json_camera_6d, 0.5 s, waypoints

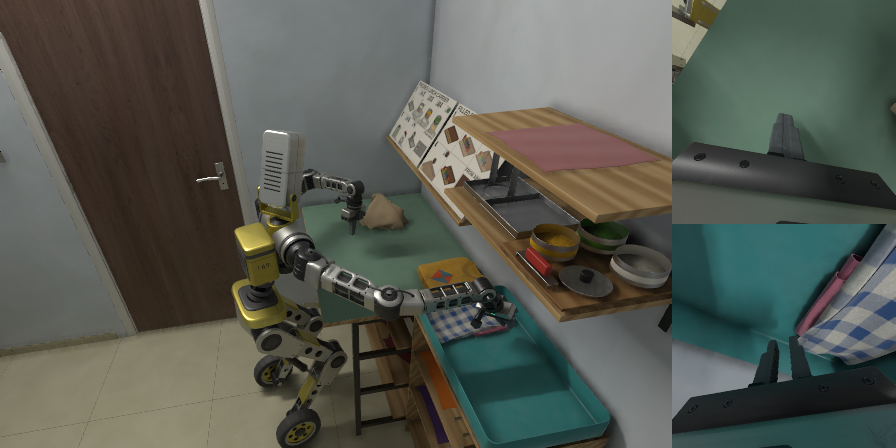R 565 329 1276, 58 62 53, -62 -8 78, 16. L 72 36 1726, -5 90 44, 70 -29 66, 0. Base. Camera 1826, -5 -85 -53
{"right": {"position": [0.565, 0.329, 1.276], "rotation": [-0.528, 0.779, -0.338, -0.620, -0.081, 0.780], "gripper": 0.016}, "left": {"position": [0.072, 0.036, 1.726], "rotation": [-0.715, -0.341, 0.610, 0.697, -0.287, 0.657], "gripper": 0.000}, "base": [0.000, 0.000, 0.000]}

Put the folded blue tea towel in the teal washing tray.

{"right": {"position": [0.566, 0.321, 1.303], "rotation": [-0.728, 0.684, -0.039, -0.403, -0.383, 0.831], "gripper": 0.022}, "left": {"position": [0.072, 0.036, 1.726], "rotation": [-0.717, -0.340, 0.609, 0.696, -0.288, 0.658], "gripper": 0.000}, "base": [0.000, 0.000, 0.000]}
